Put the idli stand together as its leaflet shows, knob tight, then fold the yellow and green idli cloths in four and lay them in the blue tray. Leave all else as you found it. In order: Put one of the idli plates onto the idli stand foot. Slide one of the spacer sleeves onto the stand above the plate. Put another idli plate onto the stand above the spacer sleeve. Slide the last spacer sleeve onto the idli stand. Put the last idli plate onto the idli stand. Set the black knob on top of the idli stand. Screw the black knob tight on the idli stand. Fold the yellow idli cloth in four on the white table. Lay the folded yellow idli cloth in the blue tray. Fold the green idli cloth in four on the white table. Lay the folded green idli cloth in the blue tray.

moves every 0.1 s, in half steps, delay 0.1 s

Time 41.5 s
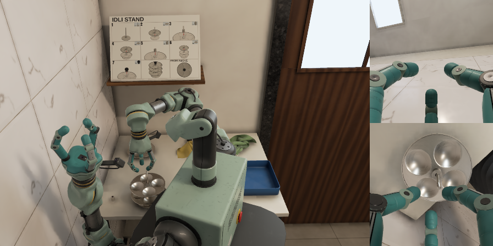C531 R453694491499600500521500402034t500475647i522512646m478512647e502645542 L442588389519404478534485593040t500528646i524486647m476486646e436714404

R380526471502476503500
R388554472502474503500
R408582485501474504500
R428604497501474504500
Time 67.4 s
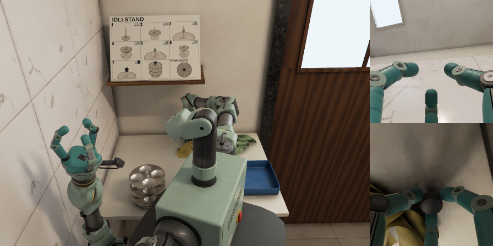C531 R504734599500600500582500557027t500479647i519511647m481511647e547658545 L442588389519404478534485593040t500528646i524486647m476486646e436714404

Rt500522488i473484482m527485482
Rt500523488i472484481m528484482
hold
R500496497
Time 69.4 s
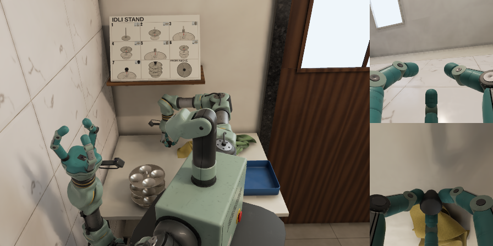C531 R476725574500600501557500582023t500481645i517510645m483510645e540653546 L442588389519404478534485593040t500528646i524486647m476486646e436714404

R475458401500454500500
R482448413500454500500
R485444421500454500500
R487442424497452500500
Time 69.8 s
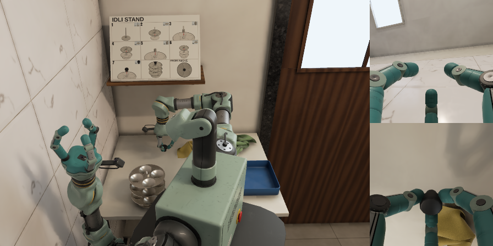C531 R472717556500600501530499595023t500481645i517510645m483510645e542652546 L442588389519404478534485593040t500528646i524486647m476486646e436714404

R488442426499452498500
R488442426499452498500
R487442427500452500500
R487442427498454501500
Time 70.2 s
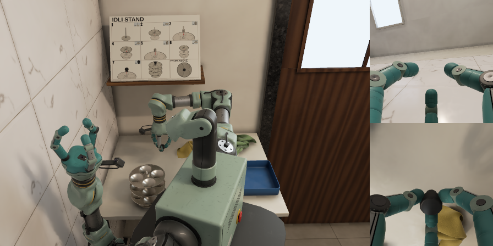C531 R470709546500600501506499600023t500481645i517510645m483510645e541649546 L442588389519404478534485593040t500528646i524486647m476486646e436714404

R488442426498454501500
R488444426500454500500
R487446424500452500500e468464497
R486450423500452500500
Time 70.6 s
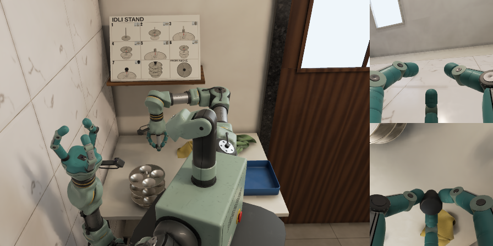C531 R467700534499600500479499598023t500481645i517510645m483510645e538646546 L442588389519404478534485593040t500528646i524486647m476486646e436714404

R486456420499452498500
R487462417499454498500
R487466414499454498500
R486470413500454500500i473483482m526483482
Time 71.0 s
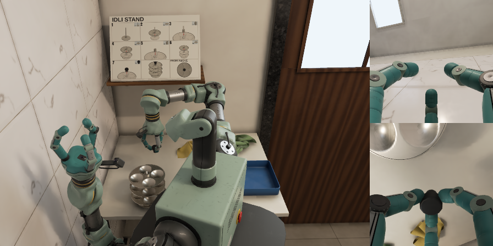C531 R465693519500600500450500587023t500481645i517510645m483510645e530639545 L442588389519404478534485593040t500528646i524486647m476486646e436714404

R485474411500452500500
R485478411500452500500
R485480411500452500500
R485480411498454501500
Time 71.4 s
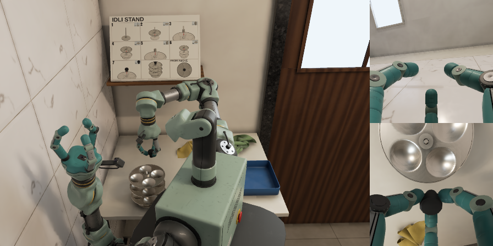C531 R462690506500600501431500572022t500480646i516509646m483509645e523635544 L442588389519404478534485593040t500528646i524486647m476486646e436714404

R486480413498456501500
R488482426498462501500
R491484442499470498500
R495490464499482498500
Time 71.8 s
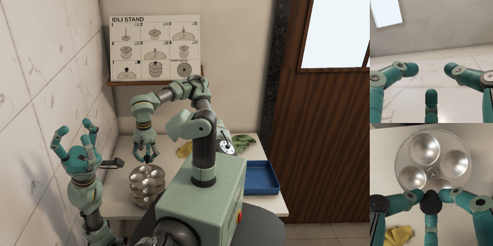C531 R460687493499600500415499553023t500480646i516509646m483509645e512630541 L442588389519404478534485593040t500528646i524486647m476486646e436714404

hold
hold
hold
hold
hold
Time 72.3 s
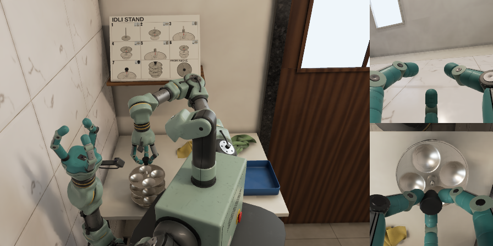C531 R459686490500600500413500549023t500480646i516509646m483509645e509628540 L442588389519404478534485593040t500528646i524486647m476486646e436714404

R501518494
R499536496
R499548496
R500546497
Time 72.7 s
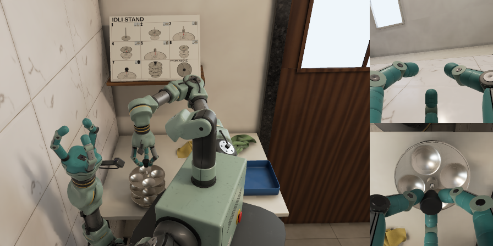C531 R459690490500600500413500549023t500480646i516509646m483509645e508630540 L442588389519404478534485593040t500528646i524486647m476486646e436714404

R502536496
R502528496
hold
hold
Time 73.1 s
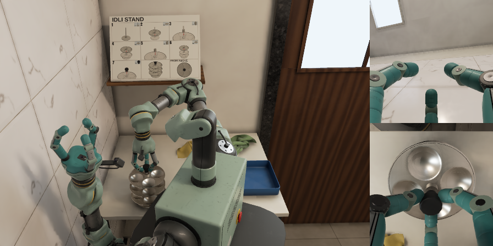C531 R459695490500600500413500549022t500480646i516509645m483509645e507634541 L442588389519404478534485593040t500528646i524486647m476486646e436714404

R502508499500498500500
hold
hold
Ri474482482
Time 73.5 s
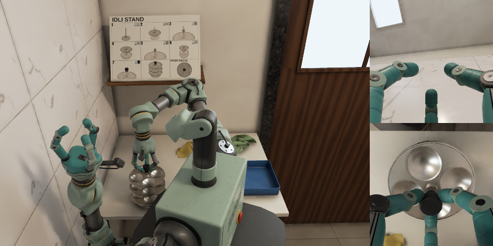C531 R459695490499600500412499548022t500480646i516509645m483509645e507634541 L442588389519404478534485593040t500528646i524486647m476486646e436714404

R502510499
R500514497
R500516497500512500500
R502514499500534500500i472484481m527485482e494506499
R502514499499566498500
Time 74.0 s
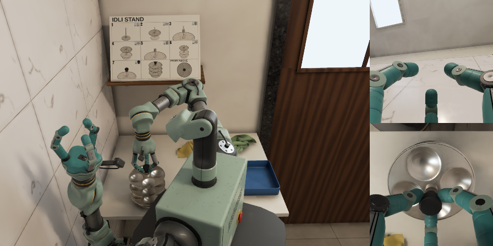C531 R459696489499600500414499551022t500480646i517508645m484509644e507634541 L442588389519404478534485593040t500528646i524486647m476486646e436714404

R502514499499600498500
R502514499499626498500
R502514499499640498500
R503514500499644498500
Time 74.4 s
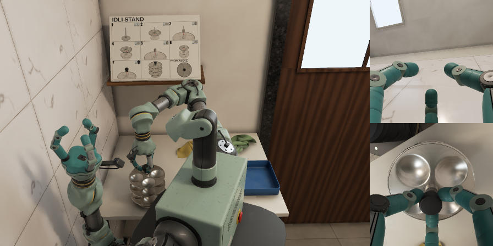C531 R459696489499600500453499588022t500480646i518508645m485510644e507635541 L442588389519404478534485593040t500528646i524486647m476486646e436714404

R504512499499644498500
R503512498499646498500
R505512496499646498500
R502508496500646500500e494520502
